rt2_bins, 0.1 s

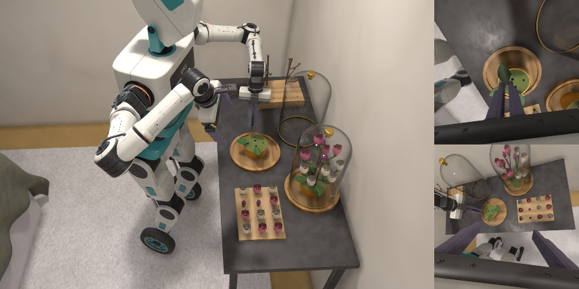R 385 -190 447, 21 37 -90, 18 -92 -34, 128. L 396 121 151, 5 -22 -97, 98 20 1, 9. Base. Camera 677 -1008 1336, -24 61 -75, 93 36 -1

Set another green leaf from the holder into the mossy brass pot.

0 128 128 128 128 128 128 0 130 130 127 128 129 137 238 128 128 128
